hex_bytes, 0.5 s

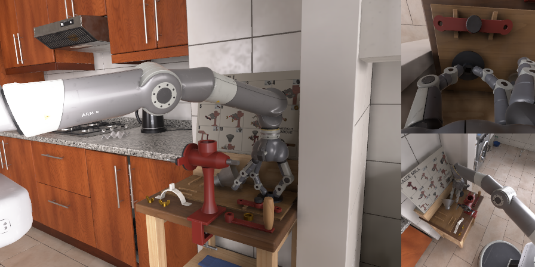R 212 352 872, 0 100 0, -84 0 55, 20, tips 0 -23 175, 30 112 167, 0 20 177, -30 114 166. Base. Camera 389, -1 18 98, 100 4 0

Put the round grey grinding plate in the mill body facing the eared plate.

7FF7FF78F800800800F7480080080080077F85380080080080075F85C800800800
